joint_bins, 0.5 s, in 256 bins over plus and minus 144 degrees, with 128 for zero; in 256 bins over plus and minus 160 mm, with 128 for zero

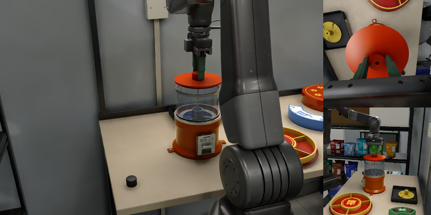R joints 53 26 78 0 77 -87, 296 -425 1070, 0 0 -100, -55 83 0, 39. Torso joints 437. Camera 35 536 1364, 35 -86 -38, -93 -37 -3

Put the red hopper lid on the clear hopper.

128 129 129 128 126 128 1 128
